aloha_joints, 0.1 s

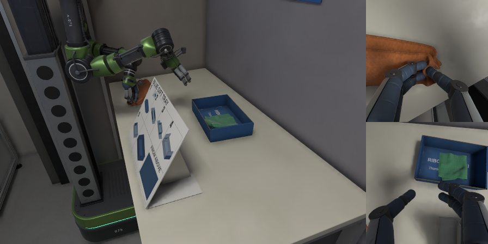R joints 15 -12 123 44 -99 66, 462 -224 201, 50 0 -87, 16 -98 9, 42, tips 0 -30 145, 12 29 147, -12 29 146. L joints -37 -19 102 40 -89 79, 229 18 21, 0 -2 -100, -70 -72 1, 0, tips 0 6 145, 12 -9 147, -12 -9 146. Torso joints 747. Base. Camera 156 -1223 625, 24 81 -53, 95 -30 -4
[-0.645, -0.340, 1.788, 0.706, -1.546, 1.383, 0.00, 0.000, 0.006, 0.145, 0.012, -0.009, 0.147, -0.012, -0.009, 0.146, 0.254, -0.214, 2.150, 0.766, -1.724, 1.156, 0.33, 0.000, -0.030, 0.145, 0.012, 0.029, 0.147, -0.012, 0.029, 0.146, 0.747, 0.000, 0.000, 0.000]

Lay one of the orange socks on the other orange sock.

[-0.644, -0.323, 1.790, 0.710, -1.542, 1.420, 0.00, 0.000, -0.010, 0.137, 0.012, 0.005, 0.141, -0.012, 0.003, 0.141, 0.254, -0.214, 2.150, 0.766, -1.724, 1.156, 0.34, 0.000, -0.031, 0.146, 0.012, 0.029, 0.147, -0.012, 0.030, 0.147, 0.747, 0.000, 0.000, 0.000]
